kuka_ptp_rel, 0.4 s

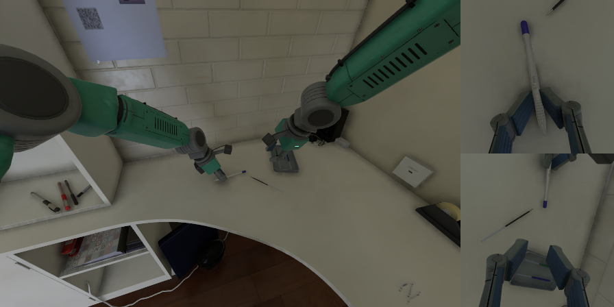R joints 147 16 15 120 -74 -12 155, 517 -234 156, 42 17 -89, 90 5 43, 26. L joints 108 -12 30 68 -4 -27 123, 582 -81 14, 9 -44 -89, -98 -21 0, 9. Torso joints 203. Base. Camera 127 -19 498, 76 -15 -63, -20 -98 0

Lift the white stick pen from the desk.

R: PTP_REL {A1 0.11, A2 -0.11, A3 -0.07, A4 0.11, A5 -0.05, A6 0.11, A7 0.13}
L: PTP_REL {A1 1.64, A2 0.47, A3 0.53, A4 1.27, A5 0.29, A6 -0.22, A7 -0.12}
L: GRIP(0.3)
